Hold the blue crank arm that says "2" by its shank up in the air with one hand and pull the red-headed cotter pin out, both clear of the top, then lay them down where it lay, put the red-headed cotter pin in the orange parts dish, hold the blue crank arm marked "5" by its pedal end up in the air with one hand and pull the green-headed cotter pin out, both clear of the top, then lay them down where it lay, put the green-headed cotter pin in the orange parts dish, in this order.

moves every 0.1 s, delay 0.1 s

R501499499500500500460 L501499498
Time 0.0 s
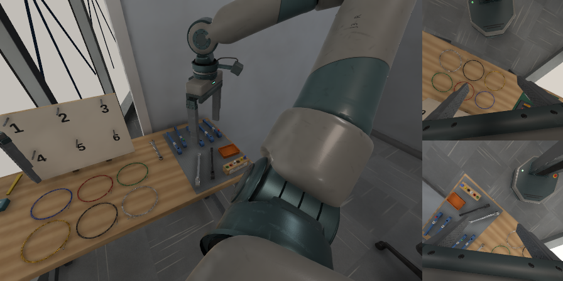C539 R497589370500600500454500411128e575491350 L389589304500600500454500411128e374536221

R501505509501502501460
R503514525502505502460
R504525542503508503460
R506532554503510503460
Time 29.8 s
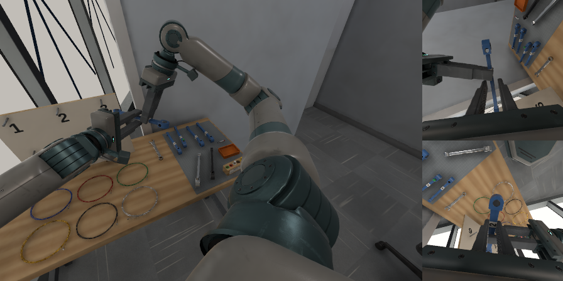C539 R447584377456589489477477405018e545574385 L441582381521521595482597482028e387574241

hold
L501499498500500500472
hold
hold
hold
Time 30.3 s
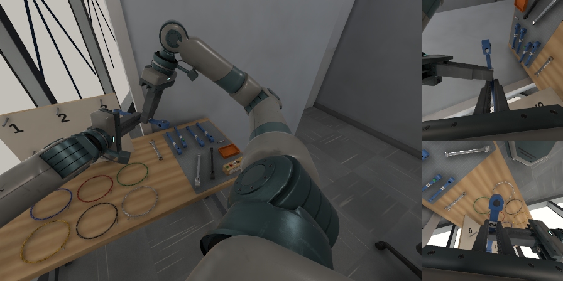C539 R447584377456589489477477405018e545574385 L441582381521522595482597482009e387573241

R501499498500499500511
hold
hold
hold
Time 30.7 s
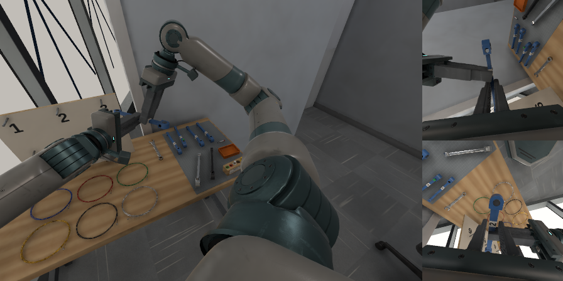C539 R447584377457589489478477405029e545574385 L441583381521522595481597482009e387573241

R505490500e505490501
R513474502499500501500e511479501
R517468504494500502500e518478499
R515476503487499504500e520484497
R509490503480498505500
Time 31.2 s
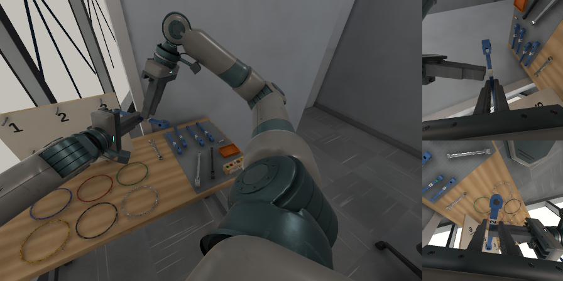C539 R450578378456589487478475406029e548569385 L441582381521522595482597482009e387573241

R505500503477497506500
R503503504476497507500
R504503504476497507500
R504502503476497507500
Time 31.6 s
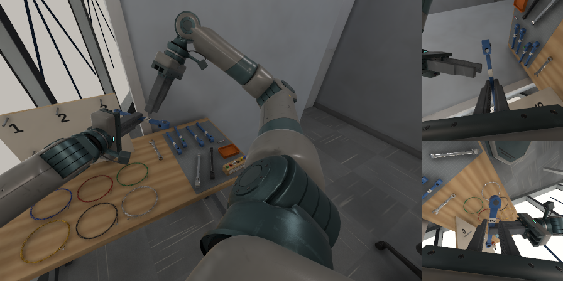C539 R452577379451579463484449415029e556568382 L441583381521522595481597482009e387573241

R505502503477497507500
R504502503477497507500
R505502504477497506500
R504502503476497506500
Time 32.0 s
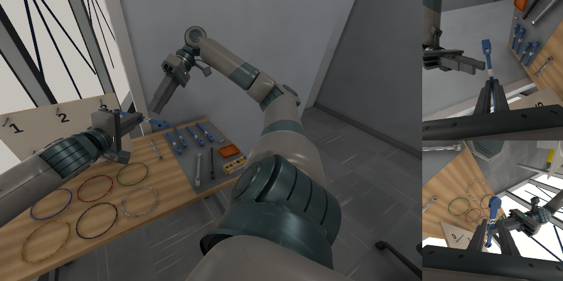C539 R453578381447564444490430429029e557571382 L441583381521522595481597482009e387573241

R504503502476497506500
R503505500476497507500
R502506498476497506500e482539494
R501507498476497506500e477543493
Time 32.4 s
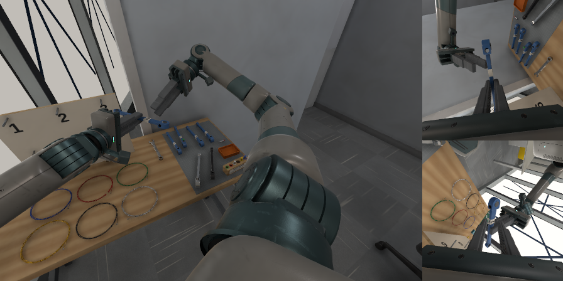C539 R454579382445542428498413451029e553581381 L441583381521522595481597482009e387573241

R501507497476497506500
R500507498476497507500
R501507498477497507500
R501507499477496507500
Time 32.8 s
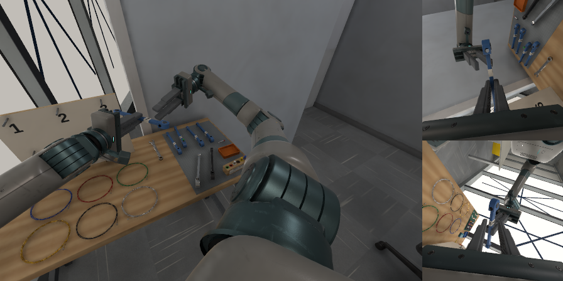C539 R455582382445516418506403477029e548594378 L441583381521522595481597482009e387573241

R501507499476496506500
R501506500477497506500
R501506500478497506500
R502504500483498505500
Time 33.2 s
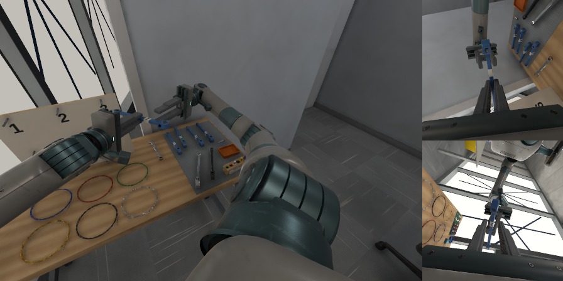C539 R455585383449490415514401503029e542605374 L441583381521522595481597482009e387573241

R501502499489498503500
R501499499
hold
hold
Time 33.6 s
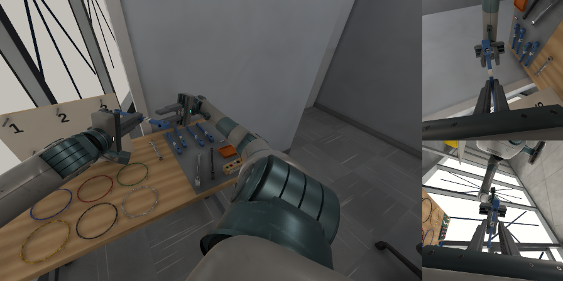C539 R455586383451474417518404519029e539611371 L441583381521522595481597482009e387573241

hold
R495495487501501500500
R490492476501502500500e502515490
R487490470e501519488
R488491473e498517489
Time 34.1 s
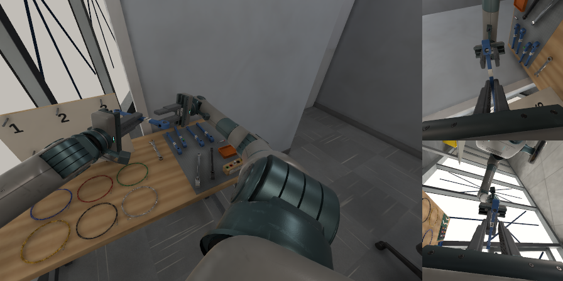C539 R453585381451475417518403519029e540612370 L441583381521522595481597482009e387573241

R492493482e498509494
Re498503498
hold
hold
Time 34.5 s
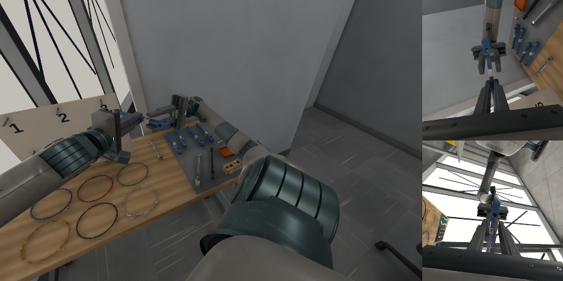C539 R450583374450475417518403518029e540617368 L441583381521522595481597482009e387573241

hold
R500499498500500501470
hold
hold
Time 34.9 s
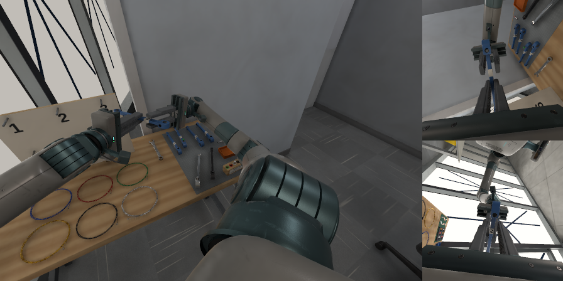C539 R450583374450475417518403518010e540617368 L441583381521522595481597482009e387573241

hold
L501498498501500499519
hold
hold
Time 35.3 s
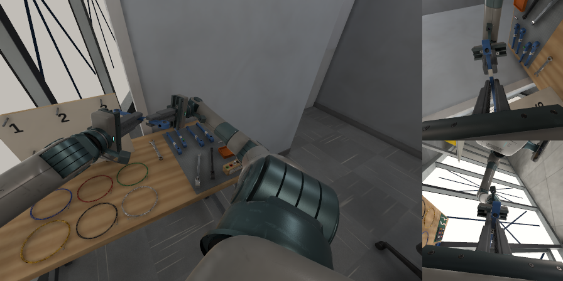C539 R450583374450474417519404518009e540617368 L441582381521521595482597482028e387574241

hold
R501497498 L500498496
L497495484
R502498500501501499500 L494492470
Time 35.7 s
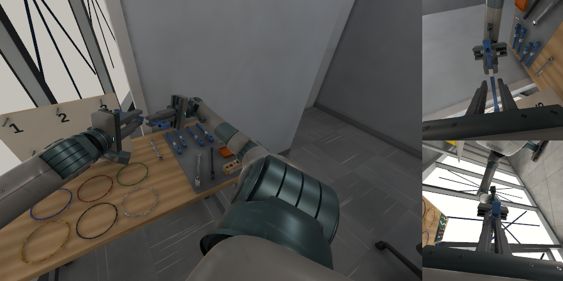C539 R450583374450474417519404518009e540617368 L441582381521521595482597483028e387574241

R506504507505502496500 L492490459
R511511515509505492500 L491489456
R516518524513506489500 L494492467
R520522529516508487500 Le491493488
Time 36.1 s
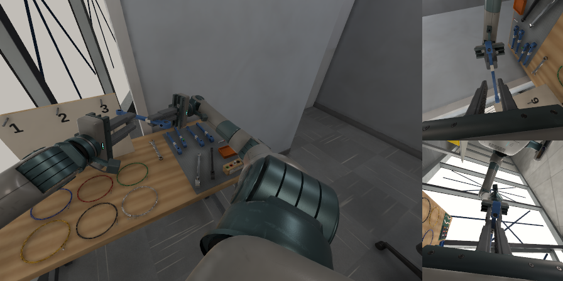C539 R451585376447480417515402514009e543614369 L439580370521521596482597483028e381575233

R522524532517508486500
R522524533518508485500
R522525533518508484500
R522524533518508485500
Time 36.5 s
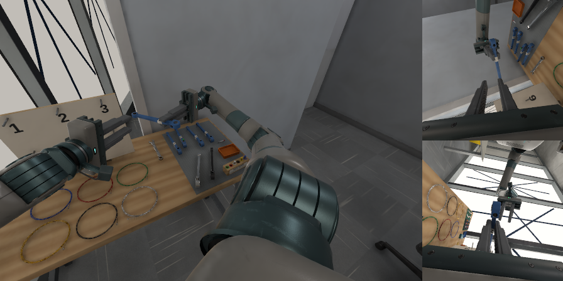C539 R458594388438507422498400493009e552602374 L438579366521521595482597483028e378573229

R523524534518508485500
R523524534518508485500e517467508
R524524535518508485500e516467507
R524524535518508485500
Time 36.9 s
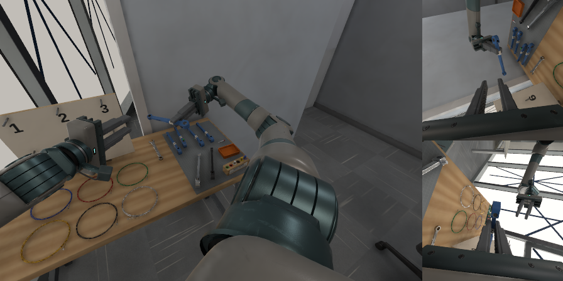C539 R465602398435530430482405476009e557594376 L438579366521521595482597483028e378573229

R525523535518508485500
R525523535518508485500 L501499498
R525522535518508485500
R525522536518508485500
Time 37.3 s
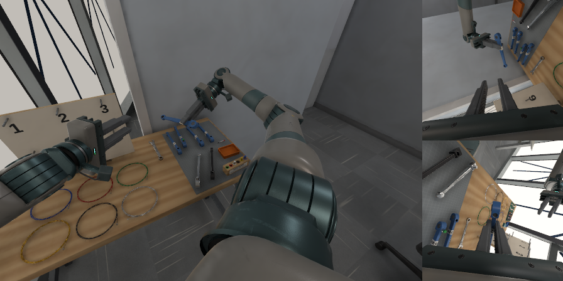C539 R473610410436554445463416461009e562584377 L438579366521521595482597483028e378573229

R526522536518508485500
R526522536518508485500
R527521536518509485500
R527521536518508485500
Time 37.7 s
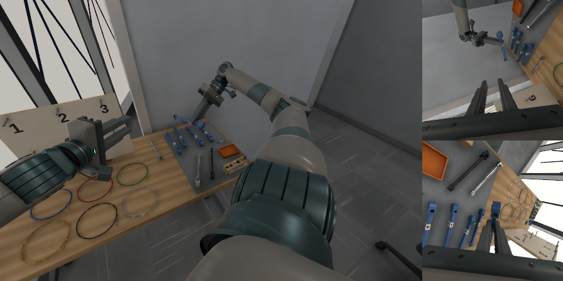C539 R481619423443574463445433450009e566578377 L438579366521521595482597483028e378574229

R527521536518508485500
R527520537518508485500e505489500
R527519537518508485500e504490500
R528518537518508485500e503492500
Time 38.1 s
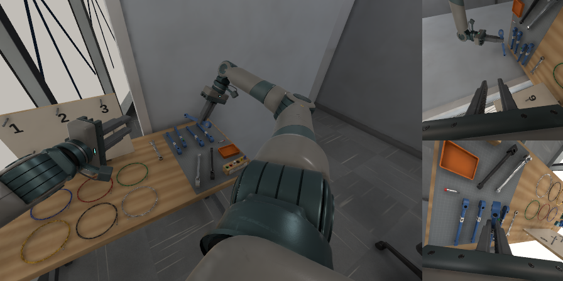C539 R489626436455588484431454444009e568576376 L438579366521521595482597483028e378574229

R528518536518508485500e502494500
R528519536518508485500e502493500
R528524536518508486500e501493501
R527530534517508486500
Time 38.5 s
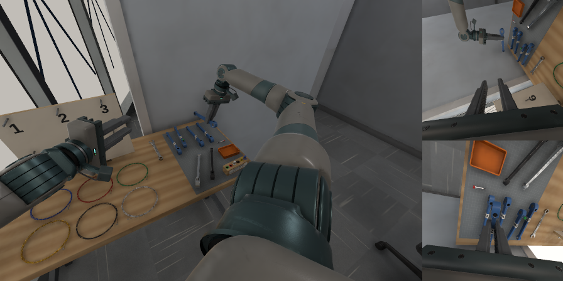C539 R498633448471595506420479445009e570574376 L438579366521521595482597483028e378574229

R521541525513506490500
R514548515509504493500
R507545506
R503534501
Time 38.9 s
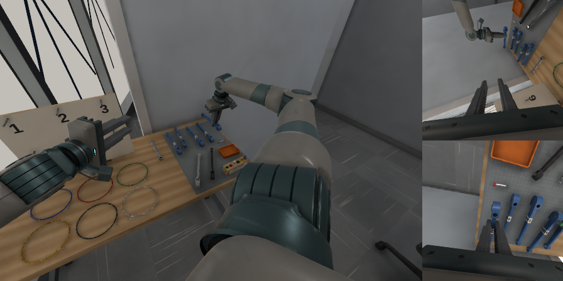C539 R505646458485596522414498449009e569572377 L438579366521521595482597483028e378574229

R501519498
hold
hold
hold
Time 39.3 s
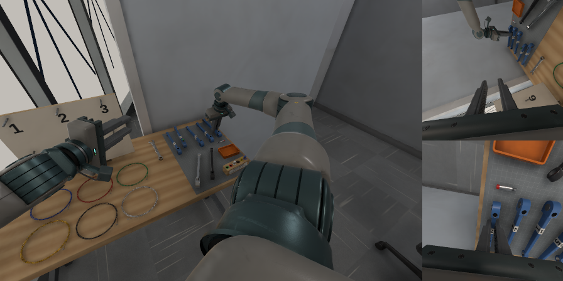C539 R506656459486596524414500449009e568575377 L438579366521521595482597483028e378574229

hold
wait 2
R502496497
hold
hold
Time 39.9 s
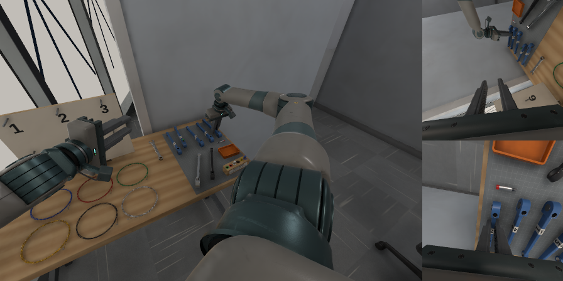C539 R506656459486596524414500449009e568575377 L438579366521521595482597483028e378574229

hold
hold
R502497497501500500518
hold
R502497497
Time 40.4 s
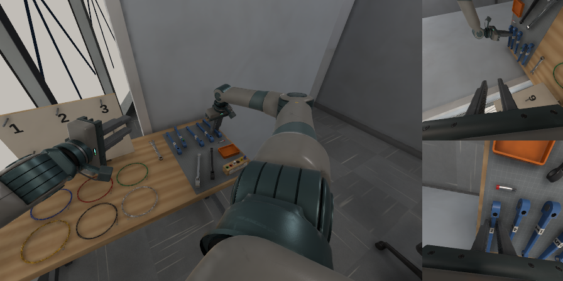C539 R506655459486596524414500449027e568575377 L438579366521521595482597483028e378574229

hold
R502489498
R502472498
R502458496500497500500
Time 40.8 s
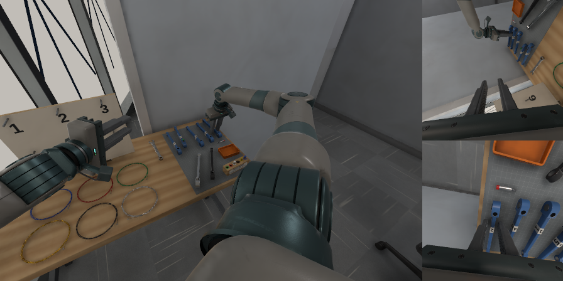C539 R506654459486596525414500449027e568574377 L438579366521521595482597483028e378574229

R502456493499492499500
R503466489499486497500
R504480488499481496500
R504492486499478495492
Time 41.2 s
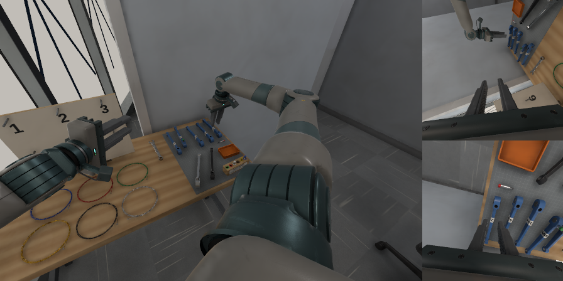C539 R506642458485596523419501441027e570572376 L438579366521521595482597483028e378574230

R504498486498477495500
R504499485498477495500
R505499485499477495500
R505499485499477496500
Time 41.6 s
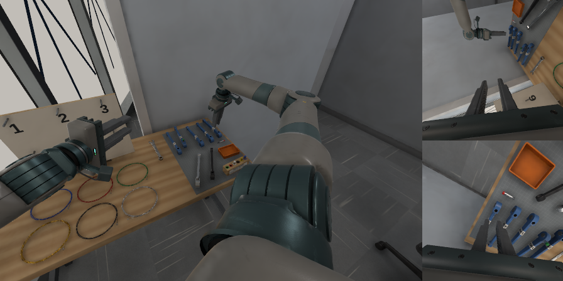C539 R508641453485597517440504420019e572573375 L438579366521521595482597483028e378574230

R505500485499476496500
R505500486498476496500
R505501486498476495500
R506500486499477495500
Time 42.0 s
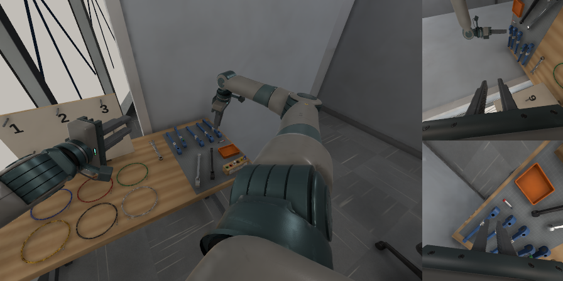C539 R509641450486598512460505408019e572574375 L438579366521521595482597483028e378574230

R506500486499477495500
R506500486499477495500
R505500486499477495500
R505499486499477496500e500491502
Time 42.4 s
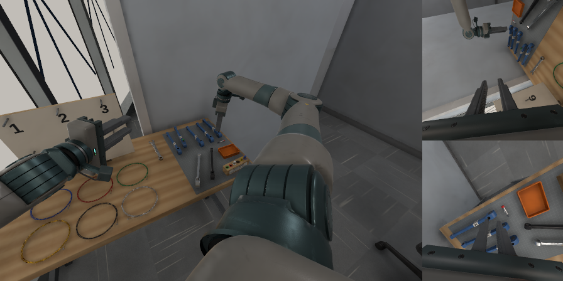C539 R511642446489599507486506401019e572574375 L438579366521521595482597483028e378574230

R505499486499477496500e500491502
R506500486498477495500e498493502
R506500487498477495500e497496502
R505500487499476495500e498495502
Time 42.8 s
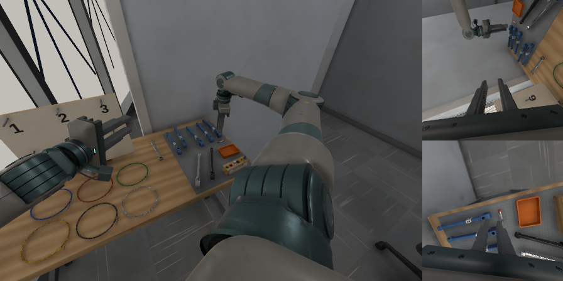C539 R512643441493600503516504401019e573573375 L438579366521521595482597483028e378574230

R506500487499476495500
R506500487499477496500
R505499488499479496500
R504499490499483497500
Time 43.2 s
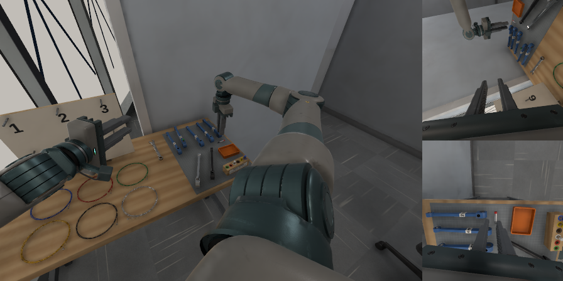C539 R514643438497600501539502408019e573572375 L438579366521521595482597483028e378574230

R503499493
hold
hold
hold
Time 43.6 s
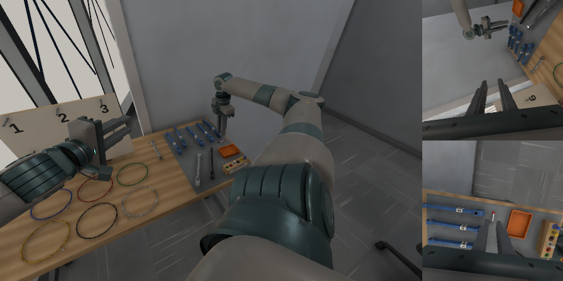C539 R514643436500600500549500413019e574573374 L438579366521521595482597483028e378574230

hold
hold
R500499498
R500499499
hold
R500499499
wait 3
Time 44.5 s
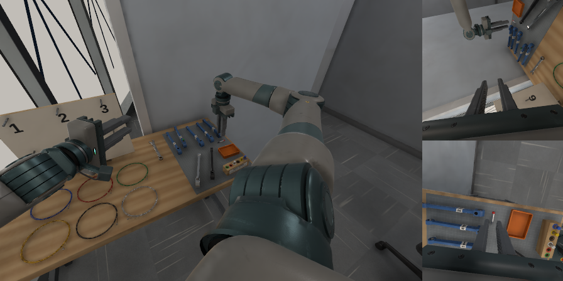C539 R514643437500600500549500413019e573572374 L438579366521521595482597483028e378574230

R501515499
R502530499
R502538499
R502534499500501500500
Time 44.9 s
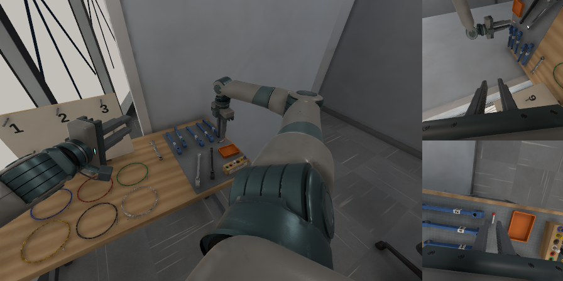C539 R514649437500600500549500413019e573572375 L438579366521521595482597483028e378574230

R501521499e493489505
hold
R501501498501500500500
hold
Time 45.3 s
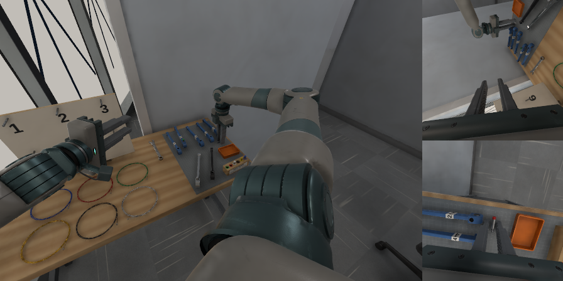C539 R514657437500600499548500413019e571570376 L438579366521521595482597483028e378574230

hold
hold
R501498498500500500481
hold
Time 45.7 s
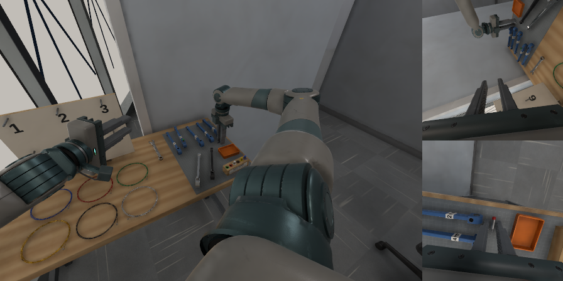C539 R514657437500600500549500413018e571570376 L438579366521521595482597483028e378574230

hold
hold
R501489498
R501473498
R504461491
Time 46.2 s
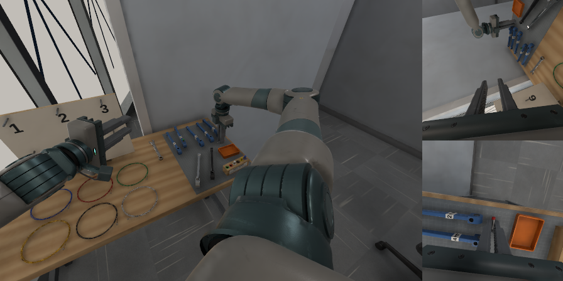C539 R514656437500600500549500413008e571570376 L438579366521521595482597483028e378574230

R511456479500501500500
R521464466499502500500
R530475455499504500500
R533491452499504499500
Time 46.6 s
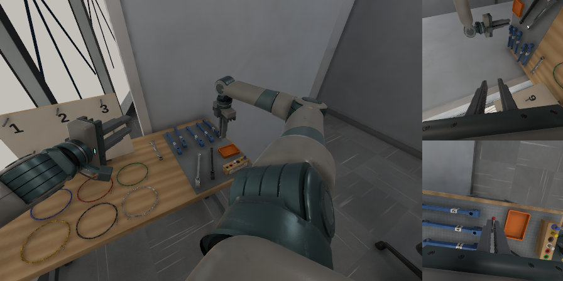C539 R518643431499600500548501412008e580582368 L438579366521521595482597483028e378574230

R530505456499504499500
R522511467
hold
R505504491
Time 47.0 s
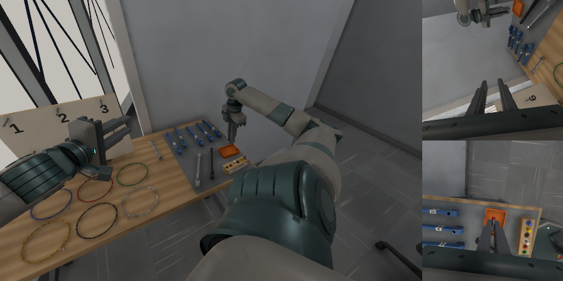C539 R526644419499600500544501410008e587591360 L437579366521521595482597483028e378574230

hold
hold
hold
R500512498e501500499
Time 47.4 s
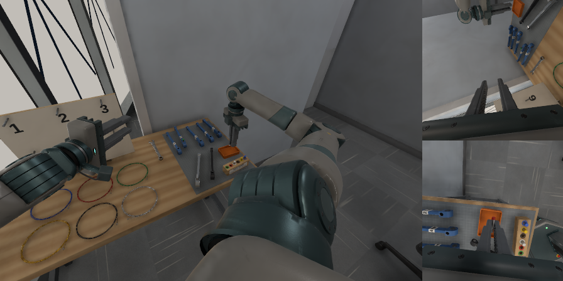C539 R527645417500600499544499410008e588592359 L438579366521521595482597483028e378574230

R500525498501500500500e501503498
R500531498
R500526498
R500516498
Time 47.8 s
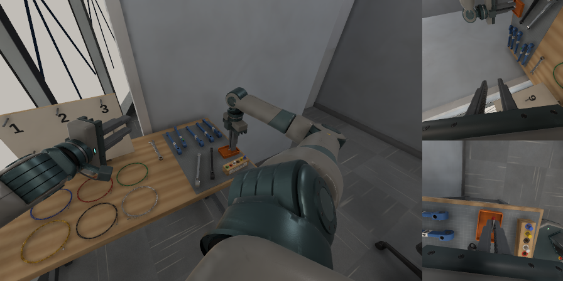C539 R527653417500600500544500410008e588593358 L438579366521521595482597483028e378574230

hold
hold
hold
hold
R500498499500500500510
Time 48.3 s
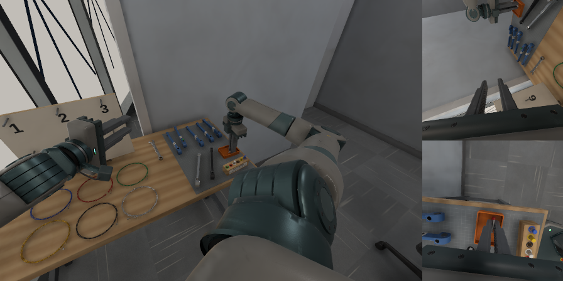C539 R527655417500600500544500410008e588594357 L438579366521521595482597483028e378574230

R500498499500500500507
hold
hold
R501488499
